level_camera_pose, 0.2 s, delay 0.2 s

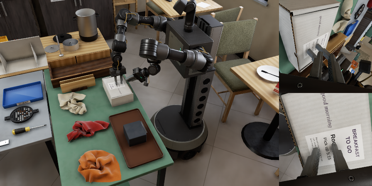R -149 1110 1354, 4 99 -14, -93 -1 -37, 28. L -78 1040 1303, -85 52 12, -53 -82 -21, 13. Base. Camera 1202, 0 67 75, 100 0 0
R463777588504599486407499463028 L481760576415552512447418479013 B500500500

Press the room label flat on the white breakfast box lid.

R460764593506598483407500463050 L482753560415552512447418479043
